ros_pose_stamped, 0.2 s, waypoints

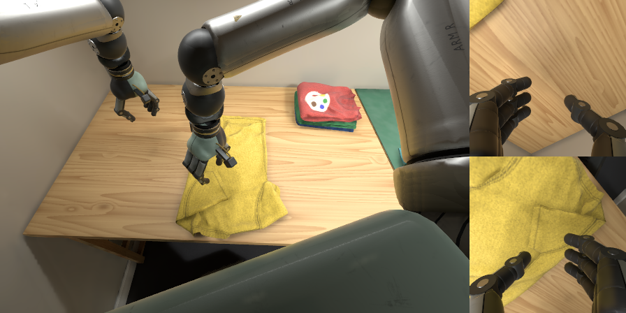R 421 -49 127, -3 6 -100, -43 90 6, 45, tips 0 -32 145, 23 31 147, 0 31 147, -23 30 147. L 684 115 141, 10 5 -99, -43 90 1, 45, tips 0 32 145, 23 -31 147, 0 -31 147, -23 -31 147. Base. Head -18 55. Camera 124 -23 595, 54 -18 -82, -31 -95 0
right_pose: {position: {x: 0.4211, y: -0.0490, z: 0.1265}, orientation: {x: 0.222, y: -0.975, z: -0.030, w: 0.006}}
right_gripper: {position: 0.0453}
right_thumb: {thumb_x: 0.0000, thumb_y: -0.0322, thumb_z: 0.1451}
right_index: {index_x: 0.0230, index_y: 0.0305, index_z: 0.1468}
right_middle: {middle_x: 0.0000, middle_y: 0.0308, middle_z: 0.1472}
right_ring: {ring_x: -0.0230, ring_y: 0.0302, ring_z: 0.1471}
left_pose: {position: {x: 0.6841, y: 0.1147, z: 0.1412}, orientation: {x: -0.221, y: 0.974, z: 0.016, w: 0.054}}
left_gripper: {position: 0.0448}
left_thumb: {thumb_x: 0.0000, thumb_y: 0.0319, thumb_z: 0.1452}
left_index: {index_x: 0.0230, index_y: -0.0305, index_z: 0.1469}
left_middle: {middle_x: 0.0000, middle_y: -0.0306, middle_z: 0.1468}
left_ring: {ring_x: -0.0230, ring_y: -0.0306, ring_z: 0.1468}
base: {forward: 0.0000, left: 0.0000, turn_left: 0.000}
head: {pan: -0.314, tilt: 0.958}

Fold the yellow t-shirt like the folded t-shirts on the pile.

right_pose: {position: {x: 0.4212, y: -0.0487, z: 0.1261}, orientation: {x: 0.222, y: -0.975, z: -0.030, w: 0.006}}
right_gripper: {position: 0.0456}
right_thumb: {thumb_x: 0.0000, thumb_y: -0.0318, thumb_z: 0.1452}
right_index: {index_x: 0.0230, index_y: 0.0300, index_z: 0.1468}
right_middle: {middle_x: 0.0000, middle_y: 0.0311, middle_z: 0.1472}
right_ring: {ring_x: -0.0230, ring_y: 0.0303, ring_z: 0.1471}
left_pose: {position: {x: 0.6844, y: 0.1151, z: 0.1408}, orientation: {x: -0.221, y: 0.974, z: 0.016, w: 0.054}}
left_gripper: {position: 0.0453}
left_thumb: {thumb_x: 0.0000, thumb_y: 0.0318, thumb_z: 0.1452}
left_index: {index_x: 0.0230, index_y: -0.0300, index_z: 0.1469}
left_middle: {middle_x: 0.0000, middle_y: -0.0302, middle_z: 0.1468}
left_ring: {ring_x: -0.0230, ring_y: -0.0309, ring_z: 0.1468}
base: {forward: 0.0005, left: 0.0165, turn_left: -0.120}
